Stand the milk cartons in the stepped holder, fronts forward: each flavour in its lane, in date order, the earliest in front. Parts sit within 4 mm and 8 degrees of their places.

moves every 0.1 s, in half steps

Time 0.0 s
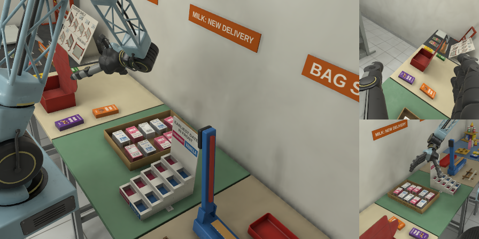C535 R427634532423537552545472585152t500408676i530590678m500590678r470590678e438520432

hold
Ri500503499r500503499
Ri500513494r500513494
Ri500520490r500520490
Ri500528483r500528483
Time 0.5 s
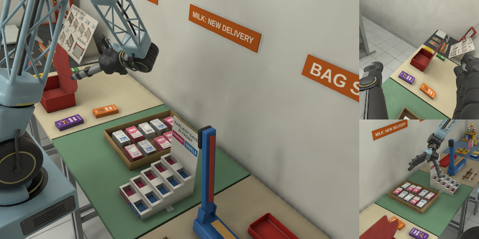C535 R427633532423537552545472585152t500408676i530606671m500590678r470606671e438520432

Ri500522485r500522485
Ri500512491r500512491
Ri500506495r500506495
Ri500503497r500503497
hold
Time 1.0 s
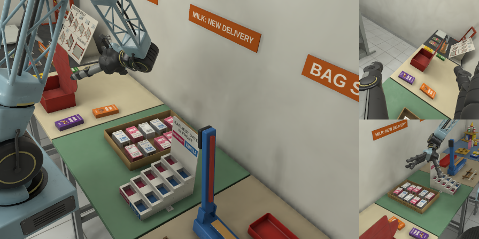C535 R427634532423537552545472585152t500407676i530623659m500590678r470623659e438520432

Ri500502498r500502498
Ri500504496r500504496
hold
Re506494506
Re510490510
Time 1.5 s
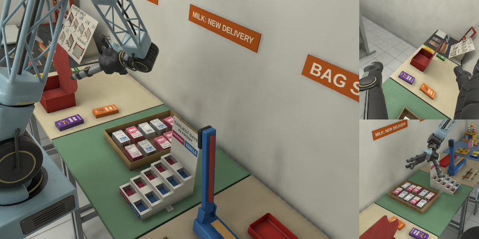C535 R427633532423537552545472585152t500407676i530622660m500590678r470622660e438519433

R500502500e512488510
Ri500503497e512490510
Re512488510
Re514486512
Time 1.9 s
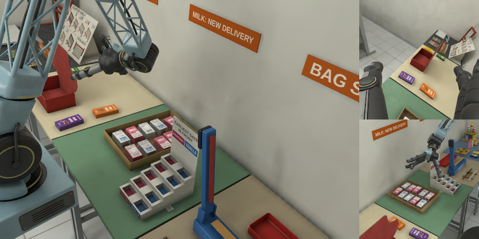C535 R427634532423537552545472585152t500407676i530621660m500590678r470622660e441517435

Ri500505496e516484514
Re516484516
Ri500504497e518482518
Ri500501499e520482518
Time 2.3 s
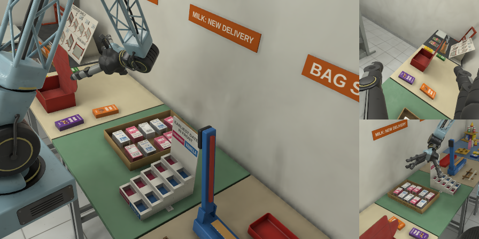C535 R426634532423537552545472585152t500407676i530626656m500590678r470622660e444514438

Re522482520
R502502500e522482520
Re524480522
Re524480524
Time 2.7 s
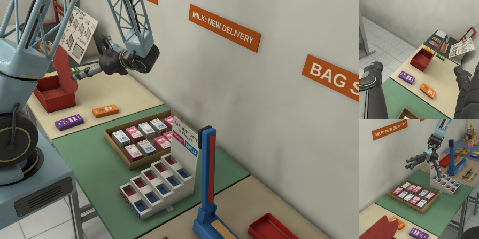C535 R427634532423537552545472585152t500407676i530623658m500590678r470622660e449510442

Re526480524
Re526480524
Re526480524
Re526482524
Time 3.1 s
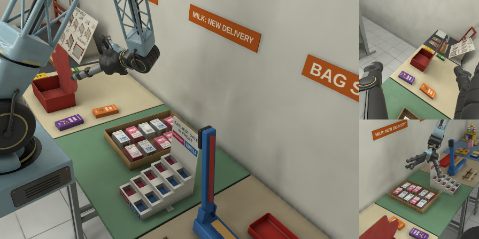C535 R427634531423537552545472585152t500407676i530623659m500590678r470622660e455506448

Re526482524
Re526484524
Re524484524
Re524486524
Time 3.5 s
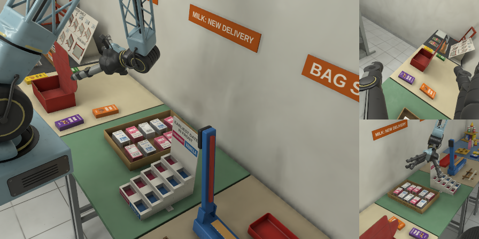C535 R427634531423537552545472585152t500407676i530623659m500590678r470622660e461502453

R500500500e524486524
Re524486522
Re524488522
Re524488522
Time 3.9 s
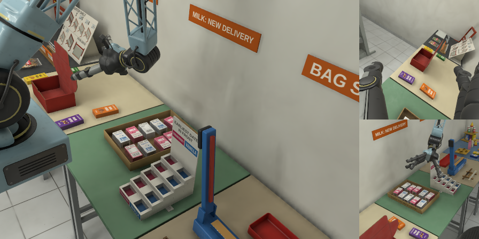C535 R427634531423537552545472585152t500407676i530623659m500590678r470622660e466499458

Re524488522
Re524490522
R500500500e522490522
Re522490522
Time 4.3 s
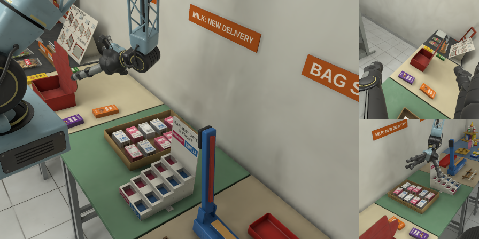C535 R427634532423537552545472585152t500407676i530623659m500590678r470622660e471497462

R500500500e522492522
Re522492520
Re520492520
Re520492520
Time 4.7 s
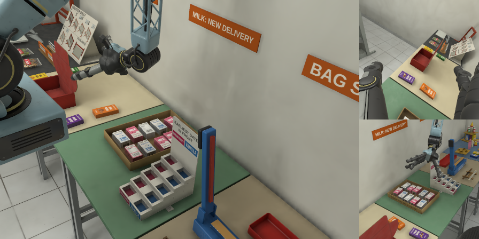C535 R427634532423537552545472585152t500407676i530623659m500590678r470622660e476496467

Re520492520
Re520494520
Re518494518
Re516494516
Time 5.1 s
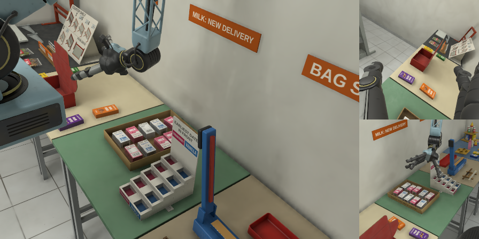C535 R427634532423537552545472585152t500407676i530623659m500590678r470622660e480495471

Re514494516
Re512494514
Re512496510
Re510496508
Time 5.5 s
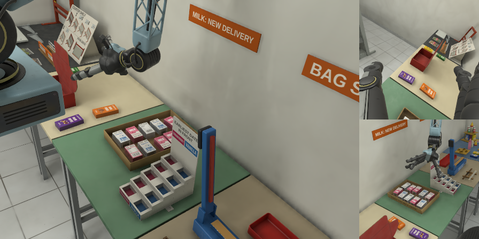C535 R427634532423537552545472585152t500407676i530623659m500590678r470622660e483494474

Re508496508
Re506496508
Re506496506
R500498500e506496506
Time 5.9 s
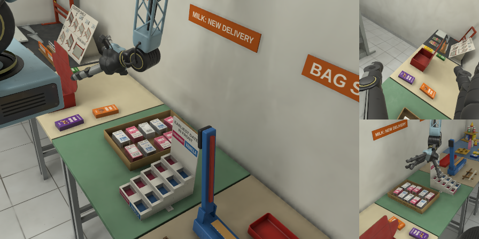C535 R427634532423537552545472585152t500407676i530623659m500590678r470622660e485494476

Re506498504
hold
Re502498502
hold
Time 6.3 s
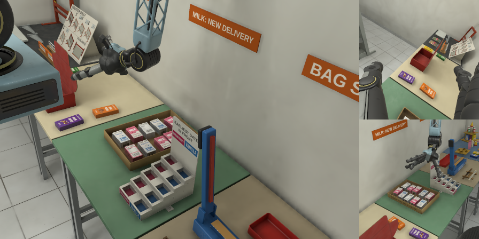C535 R427634532423537552545472585152t500407676i530623659m500590678r470622660e486494477

hold
hold
hold
B499500500
B493500500
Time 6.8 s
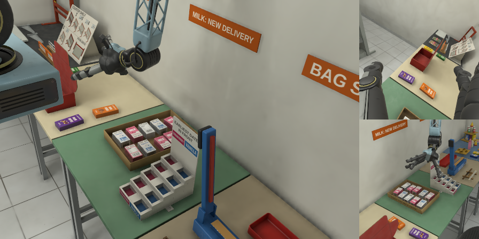C535 R426634531423537552545472585152t500407676i530623659m500590678r470622660e486494477

B486500500
B484500500
hold
hold
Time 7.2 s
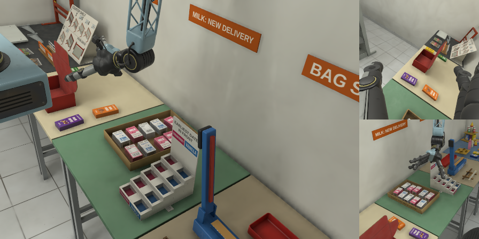C535 R422633527423537552545472585152t500407676i530623659m500590678r470622660e482494473

R506502504
hold
hold
hold
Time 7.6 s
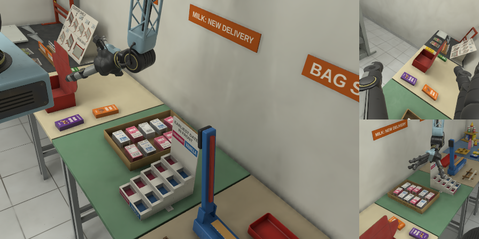C535 R423633528423537552545472585152t500407676i530623659m500590678r470622660e482494473

hold
hold
hold
hold
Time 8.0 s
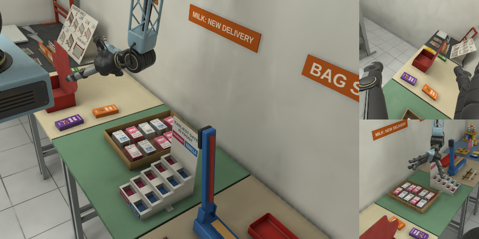C535 R423633528423537552545472585152t500407676i530623659m500590678r470622660e482494473

R526522508494508492500t500501500r500503497
R552544516486516482500t500504500m500496500
R568556520482520476500t500507500m500493500
R572560522480520474500t500509500m500490500
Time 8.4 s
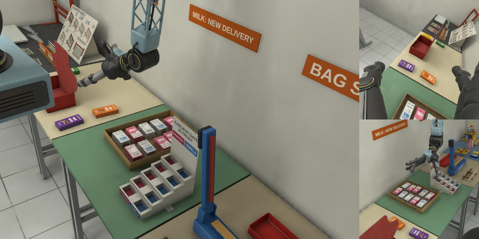C535 R434643532435551556550475583148t500413676i530623659m500584679r470621660e482493474

R576564524478520472500t500510500m500490500e476496522
R576564526476522472500t500510499m500490499e470498528
R574564526476522474500t500508499m500490499e470502530
R574564524476522474500t500507499m500490499
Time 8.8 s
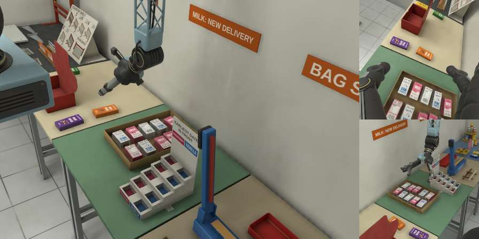C535 R448656536451569554557478579126t500423676i530623659m500572678r470621660e477494479

R576564524476522472500t500506500m500489500
R576564526474522472500t500507500m500489500
R574566528474520474500t500508500m500489500
R574566526474520476500t500508500m500489500
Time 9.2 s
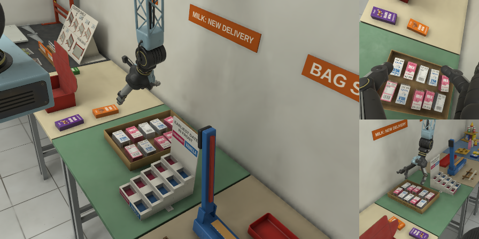C535 R467672542474586544566482573103t500432676i530623659m500558678r470621660e472499486

R574566526474520476500t500509500m500488500
R570564524474520476500t500509500m500488500
R560558524476516480500t500509500m500488500e458546548
R552550522478514484500t500509500m500488500e438546558
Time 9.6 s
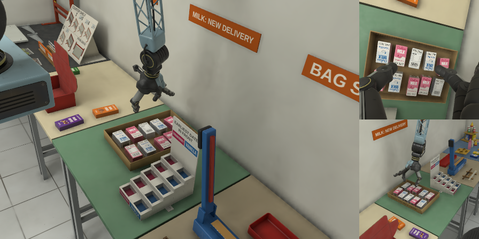C535 R480684546490594532572485568083t500440676i530623659m500545678r470621660e466508495

R548546520480512484500t500509500m500488500e416552568
R544548520482512484500t500509500m500495500e400564572
R544554518482512484500t500510500m500495500
R544556518480510486500t500511500
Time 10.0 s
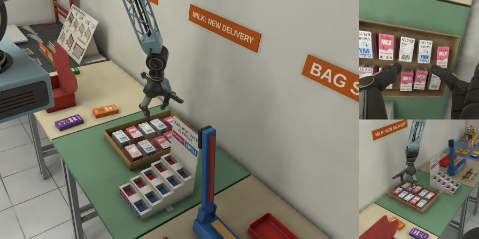C535 R492696550503599517577487563061t500451676i530623659m500535678r470621660e447522510

R538558516482510488500t500511500
R530564512486508488500t500507500m500500501
R520552506490506492500t500502499i500501499m500494499r500503497
R508526502496502496500t500501500i500502498m500499500r500504496
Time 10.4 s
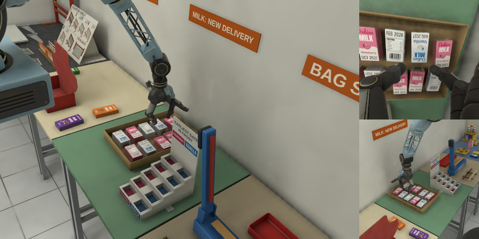C535 R498707552509599507579489560050t500459676i530623659m500532678r470620661e433542517

R502504500t500504500i500502498r500504496
Rt500505500
Rt500501500
Rt500503499i500501499m500495499r500503497
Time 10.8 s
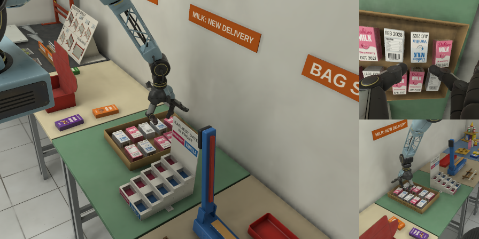C535 R498707552509599508579488560047t500462676i530622659m500533678r470620661e432543517

R500504500t500502500i500503497m500501500
R502516508r500503497
R504530514500498498500i500504496r500503497e488540504
R502538510i500504496r500506494
